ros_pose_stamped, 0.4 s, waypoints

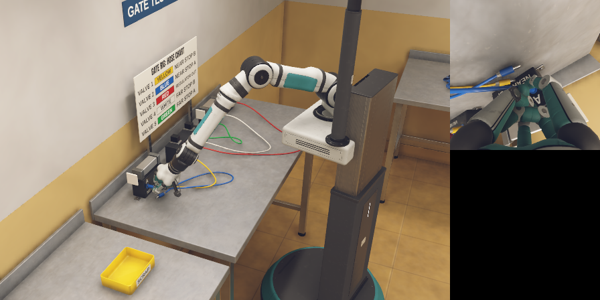R 556 541 904, 60 14 -79, 77 17 62, 25, tips 0 25 106, 10 -1 144, -16 -19 78, 4 -10 125, -10 -2 144. Base. Camera -714 1765 2131, 51 -69 -52, -80 -60 0
pose: {position: {x: 0.5561, y: 0.5414, z: 0.9035}, orientation: {x: 0.590, y: 0.739, z: 0.256, w: 0.202}}
gripper: {position: 0.0245}
thumb: {thumb_x: 0.0000, thumb_y: 0.0251, thumb_z: 0.1059}
index: {index_x: 0.0096, index_y: -0.0010, index_z: 0.1439}
middle: {middle_x: -0.0158, middle_y: -0.0191, middle_z: 0.0780}
ring: {ring_x: 0.0045, ring_y: -0.0099, ring_z: 0.1245}
little: {little_x: -0.0096, little_y: -0.0015, little_z: 0.1438}
base: {forward: 0.0000, left: 0.0000, turn_left: 0.000}

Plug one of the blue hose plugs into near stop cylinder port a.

pose: {position: {x: 0.5670, y: 0.5438, z: 0.9074}, orientation: {x: 0.590, y: 0.738, z: 0.256, w: 0.202}}
gripper: {position: 0.0314}
thumb: {thumb_x: 0.0000, thumb_y: 0.0281, thumb_z: 0.0999}
index: {index_x: -0.0081, index_y: 0.0018, index_z: 0.1316}
middle: {middle_x: -0.0120, middle_y: -0.0168, middle_z: 0.0929}
ring: {ring_x: 0.0130, ring_y: -0.0177, ring_z: 0.1089}
little: {little_x: 0.0076, little_y: 0.0024, little_z: 0.1318}
base: {forward: -0.0001, left: 0.0000, turn_left: 0.000}
